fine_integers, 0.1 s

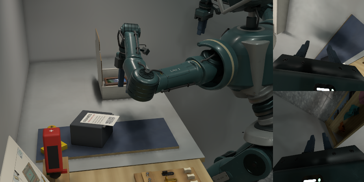R 493 -325 962, 15 2 -99, -13 99 0, 26. L 311 390 917, 5 12 -99, -95 33 0, 60. Base. Camera -777 1421 1505, 65 -66 -38, -71 -70 -1
49315,-32495,96192,-1994,29862,181,2617,31144,39024,91654,-17609,24675,1089,5978,0,0,0

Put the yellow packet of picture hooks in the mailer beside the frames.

49330,-32501,96182,-1992,29861,163,2617,29646,44679,91552,-18223,24182,1305,5978,14,-14,3
